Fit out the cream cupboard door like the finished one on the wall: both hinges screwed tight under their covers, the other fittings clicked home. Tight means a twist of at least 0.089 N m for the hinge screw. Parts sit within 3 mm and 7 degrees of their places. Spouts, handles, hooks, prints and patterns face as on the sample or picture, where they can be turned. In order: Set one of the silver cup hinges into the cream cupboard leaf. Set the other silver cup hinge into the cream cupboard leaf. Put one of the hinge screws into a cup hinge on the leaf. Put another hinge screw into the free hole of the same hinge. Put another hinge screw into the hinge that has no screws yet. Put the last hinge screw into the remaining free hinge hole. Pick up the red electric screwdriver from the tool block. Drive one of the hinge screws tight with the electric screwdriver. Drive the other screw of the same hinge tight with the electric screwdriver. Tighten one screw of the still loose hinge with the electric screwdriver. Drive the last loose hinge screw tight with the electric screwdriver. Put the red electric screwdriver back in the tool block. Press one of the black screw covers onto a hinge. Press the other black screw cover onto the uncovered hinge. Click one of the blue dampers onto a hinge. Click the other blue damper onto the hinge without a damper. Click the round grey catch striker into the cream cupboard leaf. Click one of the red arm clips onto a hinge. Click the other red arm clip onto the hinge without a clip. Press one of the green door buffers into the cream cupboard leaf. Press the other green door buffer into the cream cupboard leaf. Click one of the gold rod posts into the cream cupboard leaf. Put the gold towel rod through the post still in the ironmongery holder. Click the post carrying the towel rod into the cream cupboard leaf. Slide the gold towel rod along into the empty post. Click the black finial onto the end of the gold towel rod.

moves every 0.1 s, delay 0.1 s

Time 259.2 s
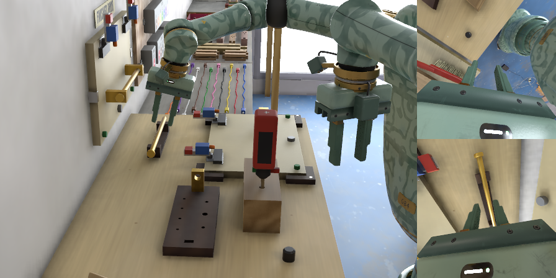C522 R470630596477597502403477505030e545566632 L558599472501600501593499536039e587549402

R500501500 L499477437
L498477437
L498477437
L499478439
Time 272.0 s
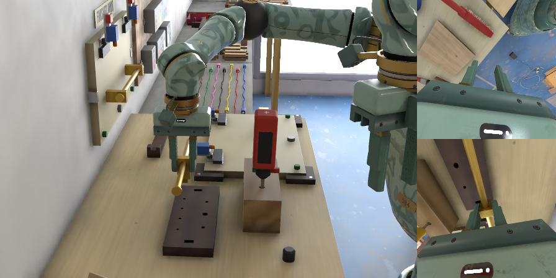C522 R486630526500600500400500507025e523563587 L556580413501600501593499536039e621546388

R495501499
R499501500
hold
R501499500
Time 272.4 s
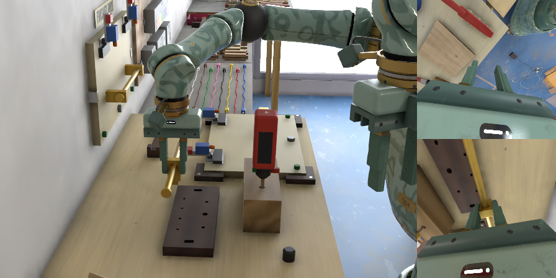C522 R482631525500600500400500507025e523564584 L556580413501600501593499536039e621546388

hold
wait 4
B499500499
B499500497
B498501497
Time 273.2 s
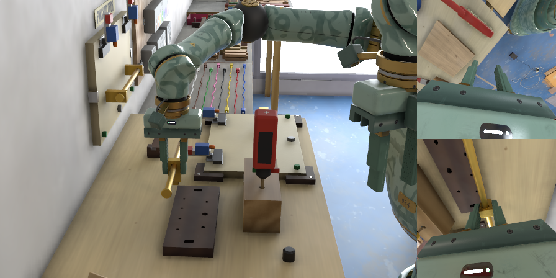C522 R482631525500600500400500507025e523564584 L556580414501600501593499536039e621546388

B498501497
B498501496
B497501495
B496501494
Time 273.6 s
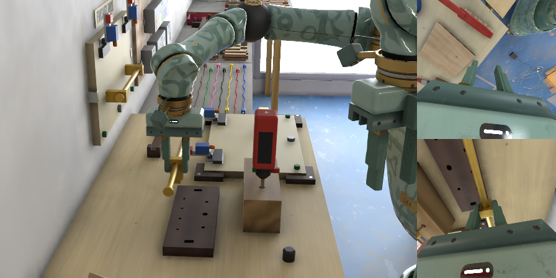C522 R483631526500600500400499508025e524564585 L556580414501600501594499535039e620546388

B496501494
B497501494
B496501494
B496501493
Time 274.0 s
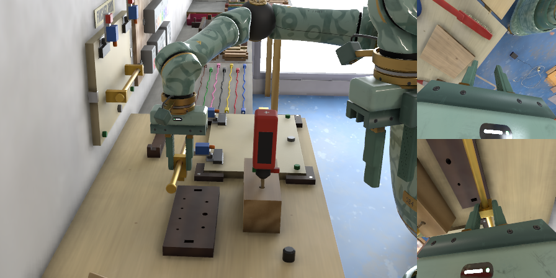C522 R485631529499600500401499510025e527564588 L556580416501600501594499533039e620546388

B496501492
B495501492
B495501492
B495502491
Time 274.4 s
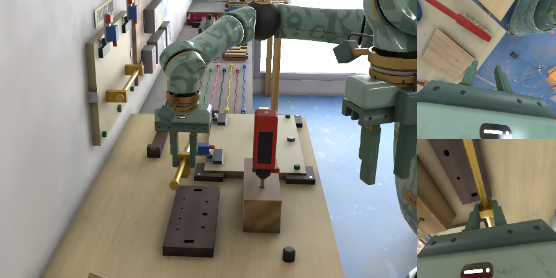C522 R487631533500600500401500512025e531564590 L555580418501600501595499531039e618546389

B495502491
B495501491
B495501492
B495502492
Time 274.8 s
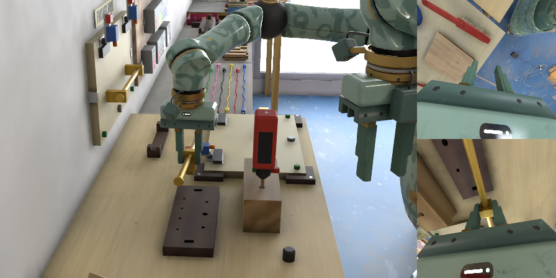C522 R490631537500600500401500515025e535564593 L555580420501600501596499528039e617546389

B495502491
B495501491
B495501492
B495501492
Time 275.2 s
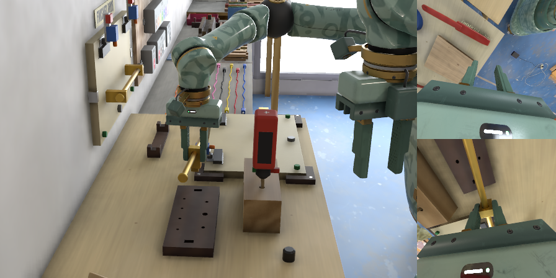C522 R492631541500600500402500518025e539564596 L554580422501600501597499526039e616546390

B495501492
B496501493
B496502493
B496502493
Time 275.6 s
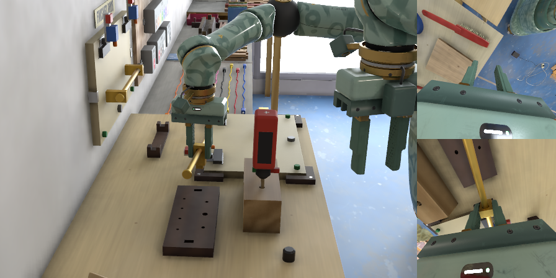C522 R495631544500600500402499520025e543564598 L554580424501600501597499524039e615546390

B496501494
B497500495
B497501495
B497501495
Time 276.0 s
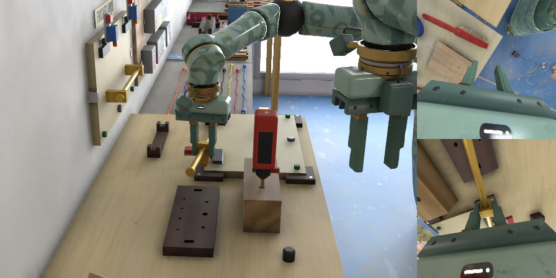C522 R497631547500600500402499522025e546564600 L554580426501600501598499522039e614546391

B498501496
B499500497
B499500498
hold
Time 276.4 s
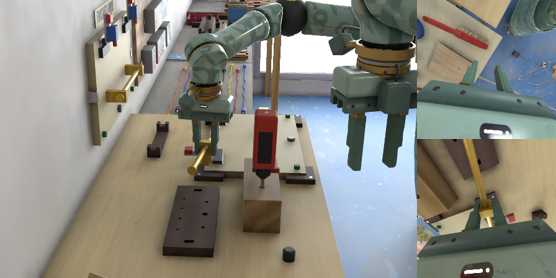C522 R498631549500600500403499523025e548564601 L554580427501600501598499520039e613546391

B499500499
hold
B498501497
B497501496
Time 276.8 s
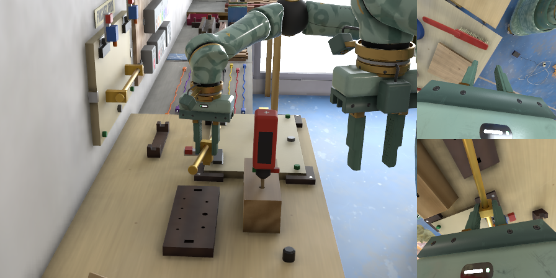C522 R499631549500600500403500523025e548564601 L554580427501600501598499520039e613546391

hold
hold
hold
hold
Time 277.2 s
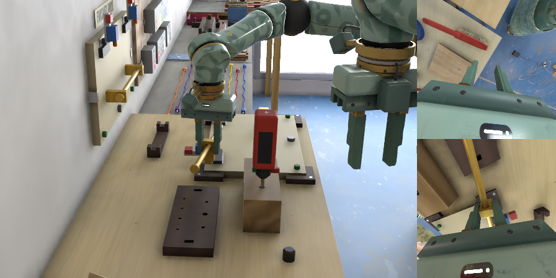C522 R500631550500600500403499524025e550564602 L554580428501600501598499520039e613546391

hold
hold
hold
R501497502
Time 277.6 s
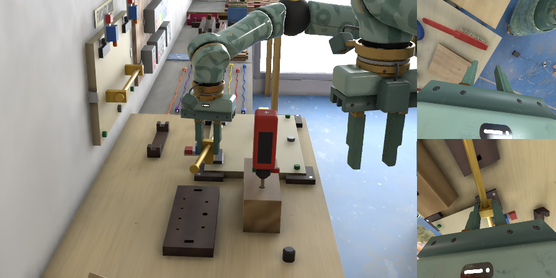C522 R499631550500600500403500524025e550564602 L554580428501600501598499520039e613546391

R502494506
R505488516500498500500
R510482526500497500500
R518480533500496500500
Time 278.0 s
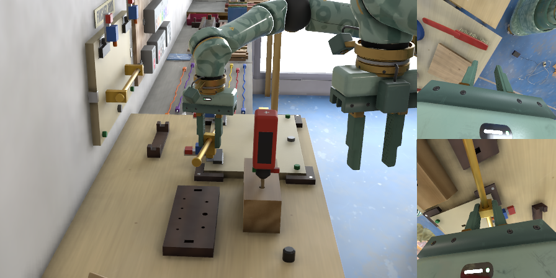C522 R500628553499600500403499523025e551562605 L554580428501600501598499520039e613546391

R526482535500495500500
R536489531500494500500
R544497525500494499500
R547505515500494499500
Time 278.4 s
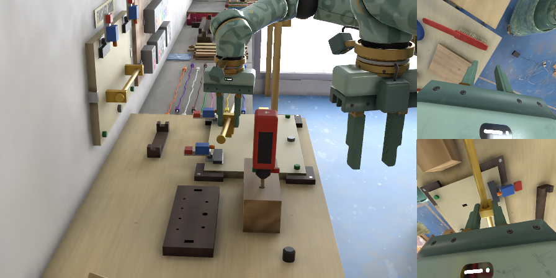C522 R511621568498600500401498515025e559558622 L554580428501600501598499520039e613546391

R546512505501494499500
R537515498501496499500
R526514495500498499500
R514510496
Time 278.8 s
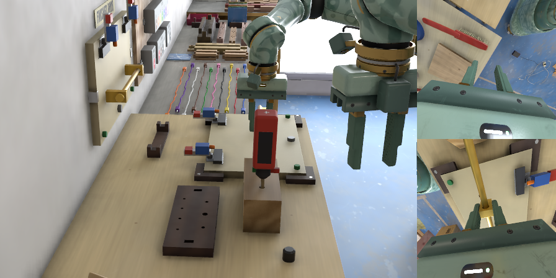C522 R530627571499600501400499507025e567560633 L554580428501600501598499520039e613546391

R505505499
hold
R501500500
hold
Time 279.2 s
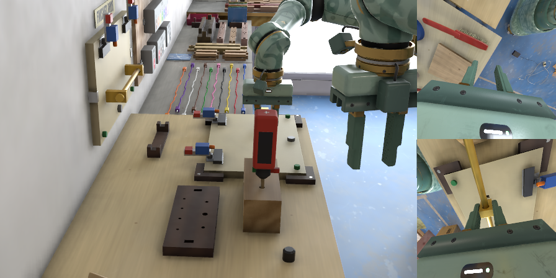C522 R533629570499600500400499507025e567562634 L554580428501600501598499520039e613546391

hold
hold
R500502500
R500505500500499501500
R500511500
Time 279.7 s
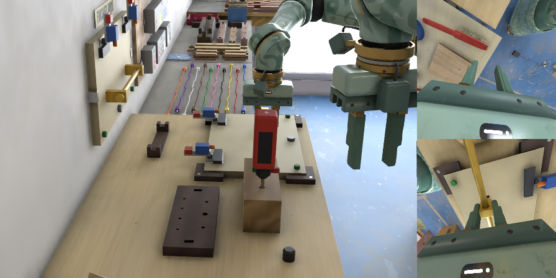C522 R533630570499600500400499507025e567562634 L554580428501600501598499520039e613546391

R501515501
R501515501
R501512500
R501510500
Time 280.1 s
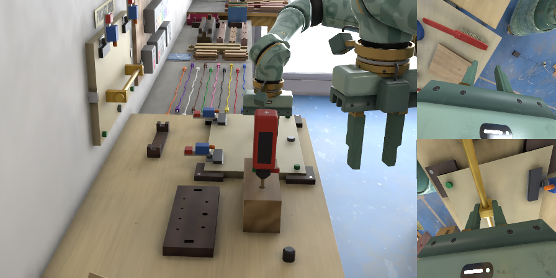C522 R533636570498600499400499506025e567565634 L554580428501600501598499520039e613546391

R501512501
R501516501
R501520501
R501521501
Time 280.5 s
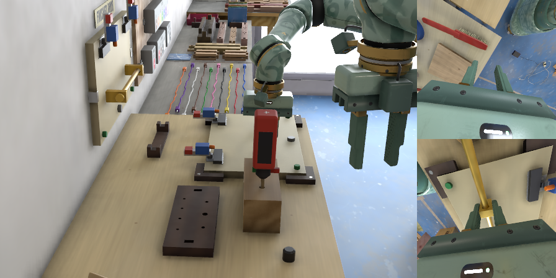C522 R533636570498600499400498506025e567565634 L554580428501600501598499520039e613546392

R501522501
hold
R501522501
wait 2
R501520501
R501517501
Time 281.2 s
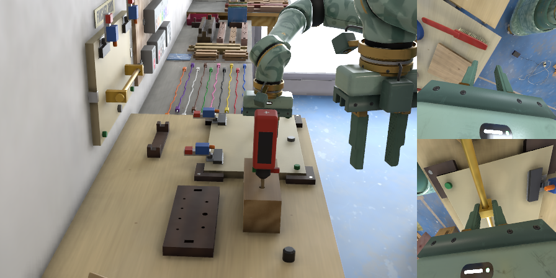C522 R533636570498600500400498506025e566565633 L555580428501600501598499520039e613546391

R501511501
R501504501
R501496501
R501489500
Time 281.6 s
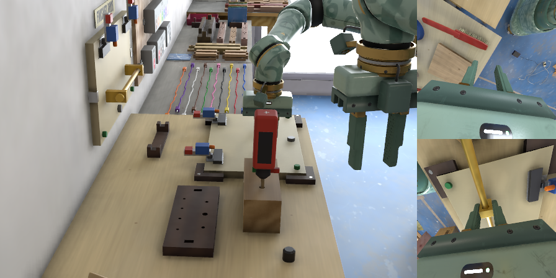C522 R533636570499600500400499506025e567565633 L554580428501600501598499520039e613546391

R501483499
R501482500
R501487500
R500493500
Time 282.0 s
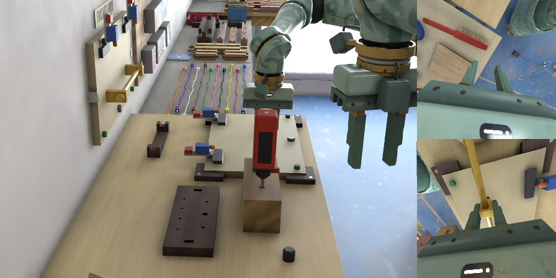C522 R533631570498600500400498506025e567563634 L554580428501600501598499520039e613546391

R500497500
hold
hold
hold
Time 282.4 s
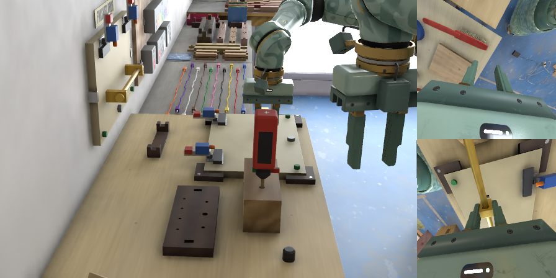C522 R533628570499600500400499506025e567562634 L554580428501600501598499520039e613546391

hold
hold
hold
R501500500
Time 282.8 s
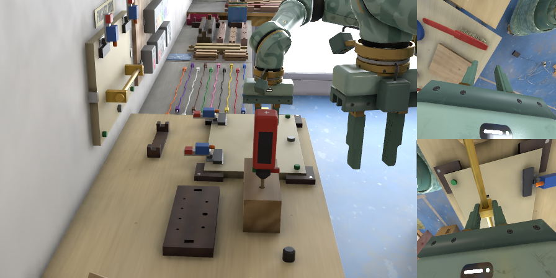C522 R533629570499600500400499506025e567562634 L554580428501600501598499520039e613546391

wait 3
R501502500
R501505500
R500511500
R500514500
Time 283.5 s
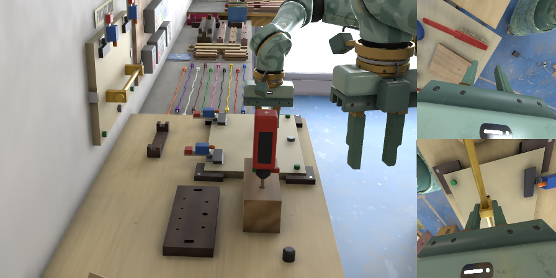C522 R533630570499600500400499506025e567562634 L554580428501600501598499520039e613546391

R500514500
R500511500500500500500
R501509500
R501508500
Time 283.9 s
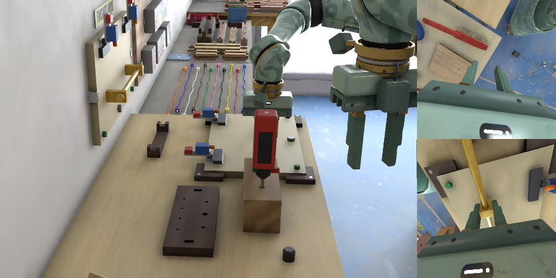C522 R533636570499600500400499506025e566565633 L554580428501600501598499520039e613546391

R501511500
R501515501
R501518501
R501521501
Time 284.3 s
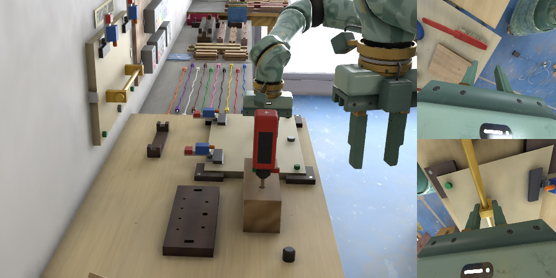C522 R533636570498600500400498506025e566566633 L554580428501600501598499520039e613546392

R501522501
R501523501
hold
hold
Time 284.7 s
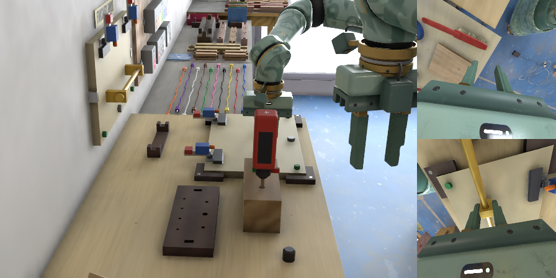C522 R533636570498600500400498506025e566566633 L555580428501600501598499520039e613546391

hold
R501520501
R501517501
R501513501
R501508501
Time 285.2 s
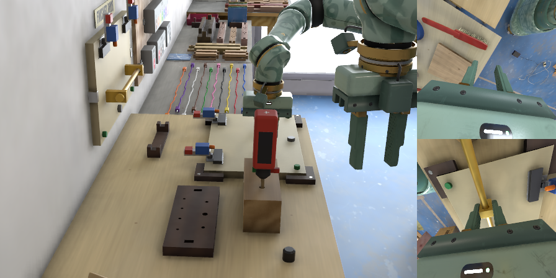C522 R533636570499600500400499506025e566566633 L554580428501600501598499520039e613546391

R501505500
R501502500
hold
hold
hold
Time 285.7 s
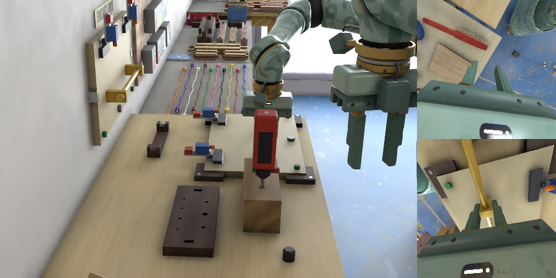C522 R533636570499600500400499506025e566566633 L554580428501600501598499520039e613546391

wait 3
R501503500
hold
hold
R500503501
R501502501
hold
R502503501
hold
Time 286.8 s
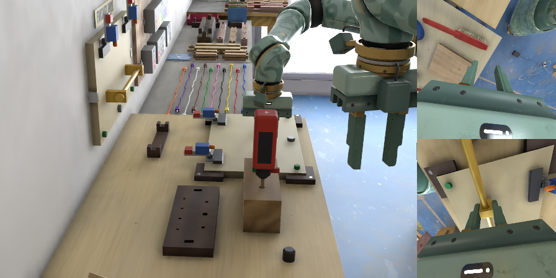C522 R533636570499600500400499506025e567566633 L554580428501600501598499520039e613546391

R502502501
R503502500
R502503499
R501503499
R499502499
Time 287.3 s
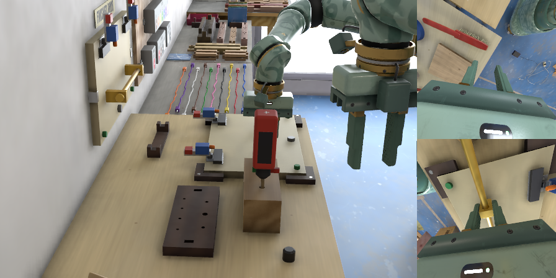C522 R533636570498600500400498506025e567566633 L554580428501600501598499520039e613546391

hold
R498502499
R499502501
R499502502
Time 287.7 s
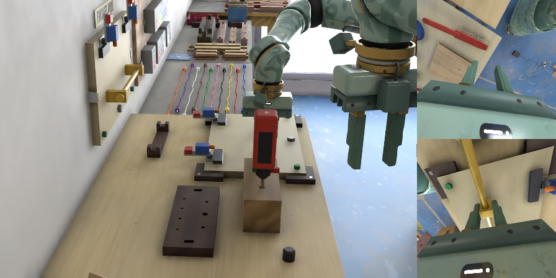C522 R532636570499600500400499506025e566566633 L554580428501600501598499520039e613546391

hold
R499502503
R499502504
R499503504
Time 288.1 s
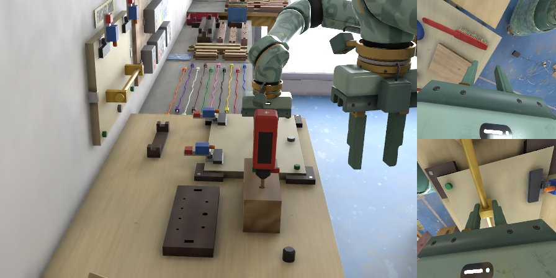C522 R532636570499600500400499506025e566566633 L554580428501600501598499520039e613546391

R500502503
hold
hold
R499502500
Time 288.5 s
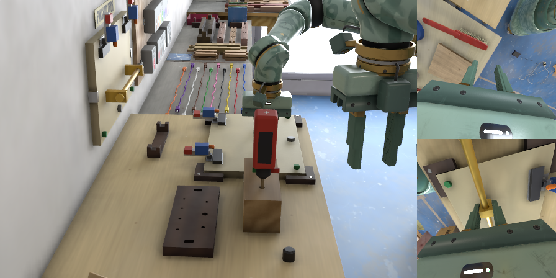C522 R533636571499600500400499506025e567566634 L554580428501600501598499520039e613546391

R500503500
hold
R500503500
R500503500501500500500
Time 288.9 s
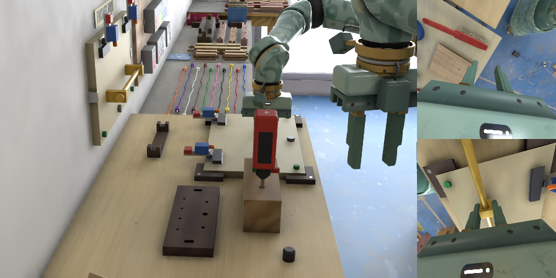C522 R533637571499600499400499506025e567566634 L554580428501600500598499520039e613546392

R501503500500500500500
R501504500499500499500
R501504499499500499500
R501504499499500500500
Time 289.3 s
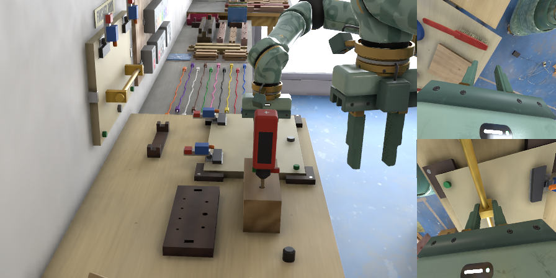C522 R533638571500600496400500507025e568567635 L554580428501600500598499520039e613546392

R501504499
R500505499
hold
R500506500500500500500
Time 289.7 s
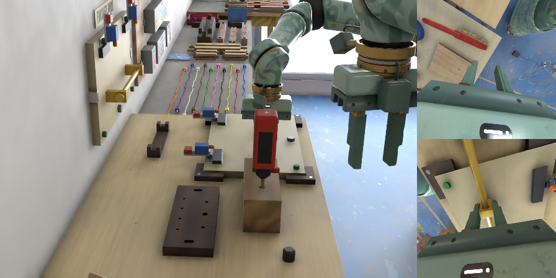C522 R533639571499600497400499507026e568568635 L554580428501600501598499520039e613546391

R501506501500500500500
R501507502502500500500
R501507502502500499500
R501508503502500499500
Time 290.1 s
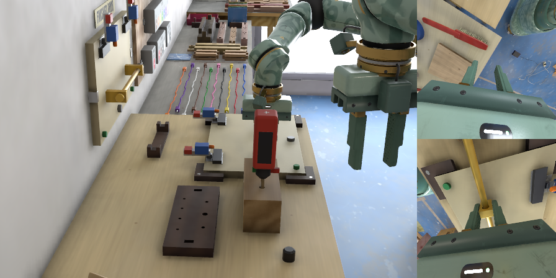C522 R533639571499600498400499506025e567567634 L554580428501600501598499520039e613546391

R500500501500500500500
hold
hold
hold
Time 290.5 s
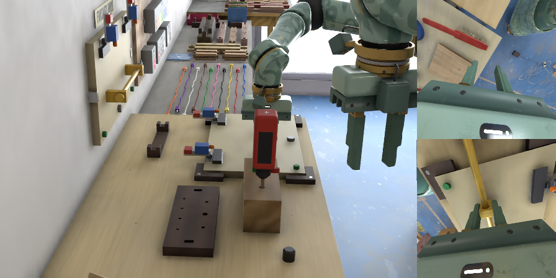C522 R533639571499600498400499507025e567567634 L554580428501600501598499520039e613546391

hold
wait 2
R500500501500500500513
hold
hold
